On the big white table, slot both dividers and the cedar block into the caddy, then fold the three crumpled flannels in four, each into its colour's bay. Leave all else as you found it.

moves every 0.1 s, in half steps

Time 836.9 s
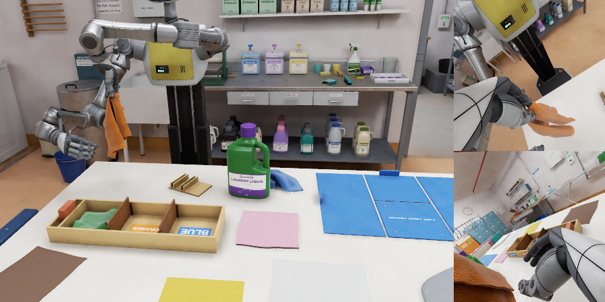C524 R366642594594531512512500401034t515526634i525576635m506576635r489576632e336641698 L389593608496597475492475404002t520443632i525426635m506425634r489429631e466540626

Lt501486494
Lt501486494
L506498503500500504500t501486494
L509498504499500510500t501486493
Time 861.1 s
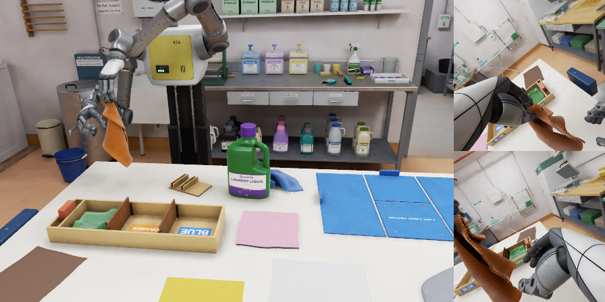C524 R365631622572547449443500418030t515528635i525574636m506573636r489575632e355656742 L388595608500600500520500598000t520443632i527426635m506426634r489430631e476507636

Lt501486493
Lt501486493
Lt501486493
Lt501486494
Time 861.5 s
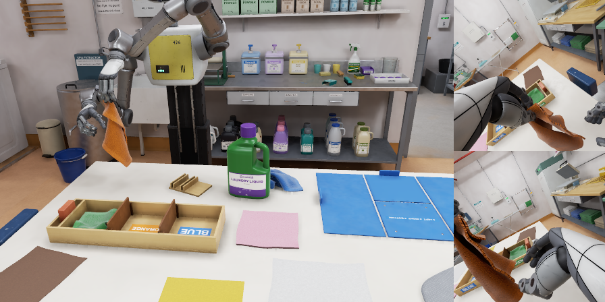C524 R365631622572547449443500418030t515528635i525574636m506573636r489575632e355656742 L388595608500600500520500598001t520443632i526426635m506426634r489430631e476507636

Lt501486494
Lt501486494
Lt501486493
Lt501486493
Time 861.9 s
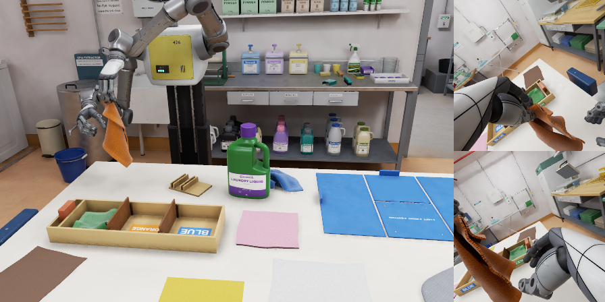C524 R365631622572547449443500418030t515528635i525574636m506573636r489575632e355656742 L388595608500600500520500598000t520443632i527426635m506426634r489430631e476507636

Lt501486493
Lt501486493
Lt501486493
Lt501486494
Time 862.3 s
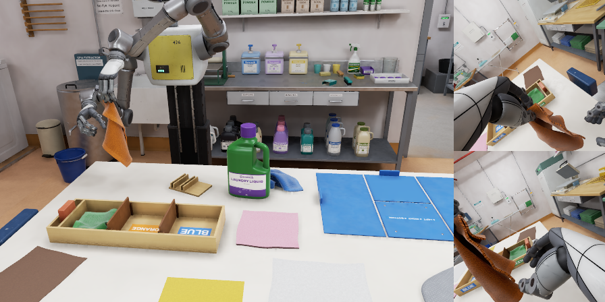C524 R365631622572547449443500418030t515528635i525574636m506573636r489575632e355656742 L388595608500600500520500598001t520443632i526426635m506426634r489430631e476507636

Lt501486494
Lt501486494
Lt501486493
Lt501486493
